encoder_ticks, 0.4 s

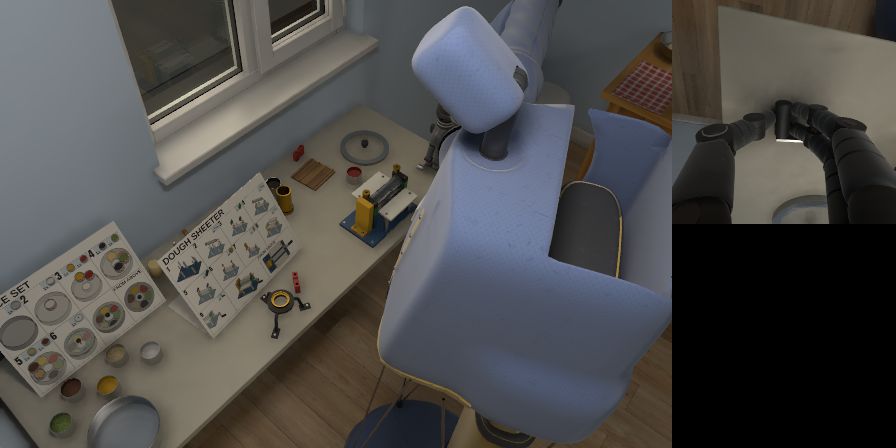R joints 62 94 -125 86 -27 5 10, 243 -900 24, 1 0 -100, 27 96 0, 18, tips 0 -23 177, 15 18 179, -15 18 179. Torso joints 911. Base. Camera 46 692 1523, 23 -60 -77, -94 -35 0
2748,3117,631,3031,1745,2101,2165,18,0,-23,177,15,18,179,-15,18,179,911,0,0,2048

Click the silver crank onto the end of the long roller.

2748,3117,631,3030,1746,2102,2165,0,0,6,164,15,-3,170,-15,-1,170,911,0,0,2048
